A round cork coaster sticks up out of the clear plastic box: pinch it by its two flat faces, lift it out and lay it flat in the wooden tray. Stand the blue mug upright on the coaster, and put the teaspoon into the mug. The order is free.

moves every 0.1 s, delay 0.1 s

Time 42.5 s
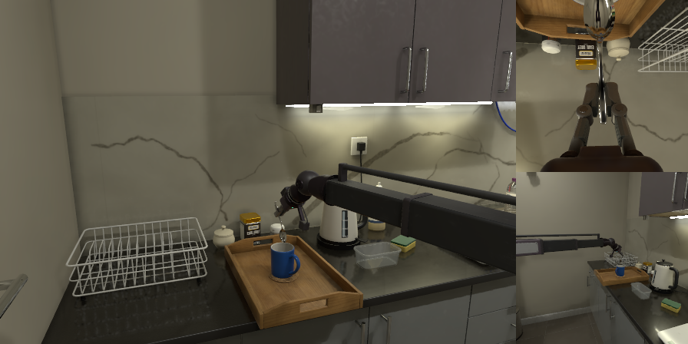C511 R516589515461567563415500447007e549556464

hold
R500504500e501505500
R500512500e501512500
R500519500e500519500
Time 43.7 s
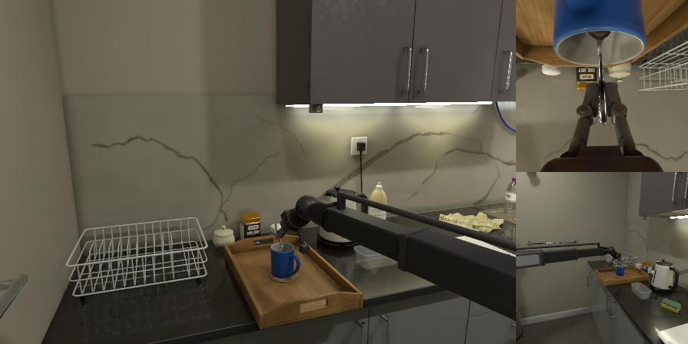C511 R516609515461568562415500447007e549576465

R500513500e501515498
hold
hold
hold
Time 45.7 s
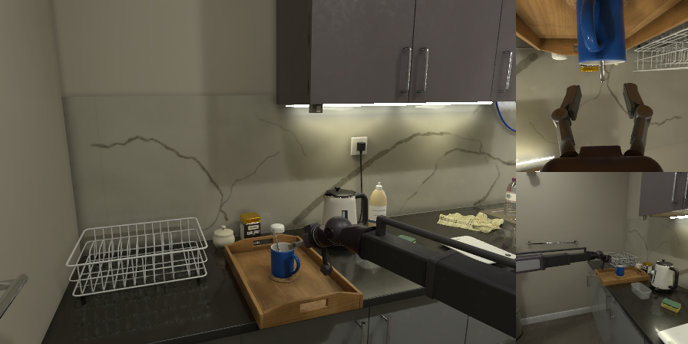C511 R530607493454552572415500447045e566582437

hold
hold
R500500500
hold
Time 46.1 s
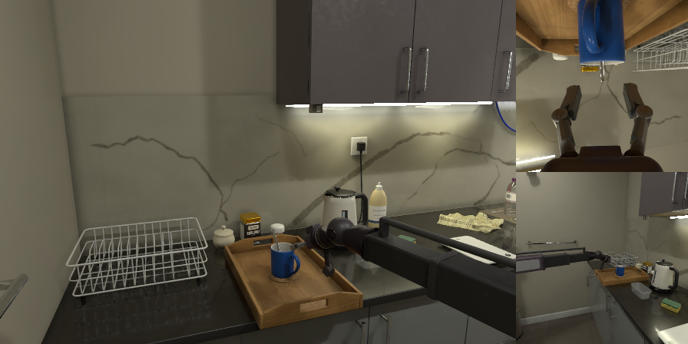C511 R530607492454552572415500447045e567582436

hold
hold
hold
hold
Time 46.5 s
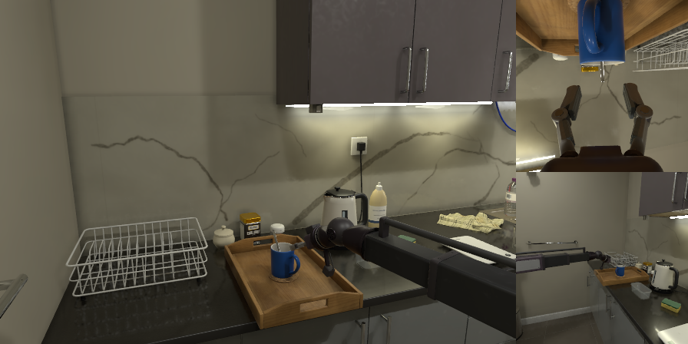C511 R530607492455552572415500447045e567582436

done
